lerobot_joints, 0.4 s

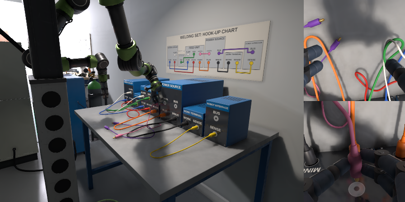R joints -43 29 58 -36 -107 -49, 522 83 943, 15 0 -99, -1 100 0, 11, tips 0 -13 144, 12 15 146, -12 15 146. L joints 3 -43 137 -37 -79 -106, 232 292 1000, 5 -2 -100, 29 96 0, 84, tips 0 51 145, 12 -50 147, -12 -50 147. Torso joints 794. Base. Camera -178 -875 1230, 55 81 -22, 83 -56 0
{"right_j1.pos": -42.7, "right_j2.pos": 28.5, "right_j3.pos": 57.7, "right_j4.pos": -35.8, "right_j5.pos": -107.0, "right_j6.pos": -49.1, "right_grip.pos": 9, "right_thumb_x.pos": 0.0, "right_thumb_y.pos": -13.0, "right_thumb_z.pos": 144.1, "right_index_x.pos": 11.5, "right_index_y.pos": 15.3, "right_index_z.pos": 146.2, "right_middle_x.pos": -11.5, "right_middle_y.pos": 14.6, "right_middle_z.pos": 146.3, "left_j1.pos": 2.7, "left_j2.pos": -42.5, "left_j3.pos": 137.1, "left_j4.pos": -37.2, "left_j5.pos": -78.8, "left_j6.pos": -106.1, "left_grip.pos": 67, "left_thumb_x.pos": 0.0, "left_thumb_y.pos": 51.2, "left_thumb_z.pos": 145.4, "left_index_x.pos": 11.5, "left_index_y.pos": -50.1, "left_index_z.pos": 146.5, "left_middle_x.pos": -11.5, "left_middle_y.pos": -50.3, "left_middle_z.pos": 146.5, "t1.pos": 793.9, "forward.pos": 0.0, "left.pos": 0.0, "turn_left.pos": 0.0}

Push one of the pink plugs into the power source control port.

{"right_j1.pos": -41.1, "right_j2.pos": 30.5, "right_j3.pos": 54.7, "right_j4.pos": -36.0, "right_j5.pos": -104.7, "right_j6.pos": -49.9, "right_grip.pos": 0, "right_thumb_x.pos": 0.0, "right_thumb_y.pos": 8.4, "right_thumb_z.pos": 133.8, "right_index_x.pos": 11.5, "right_index_y.pos": -7.7, "right_index_z.pos": 135.2, "right_middle_x.pos": -11.5, "right_middle_y.pos": -7.4, "right_middle_z.pos": 135.3, "left_j1.pos": 2.7, "left_j2.pos": -42.5, "left_j3.pos": 137.1, "left_j4.pos": -37.1, "left_j5.pos": -78.8, "left_j6.pos": -106.1, "left_grip.pos": 67, "left_thumb_x.pos": 0.0, "left_thumb_y.pos": 51.7, "left_thumb_z.pos": 145.2, "left_index_x.pos": 11.5, "left_index_y.pos": -50.4, "left_index_z.pos": 146.5, "left_middle_x.pos": -11.5, "left_middle_y.pos": -50.7, "left_middle_z.pos": 146.5, "t1.pos": 793.9, "forward.pos": 0.2, "left.pos": 0.0, "turn_left.pos": 0.0}
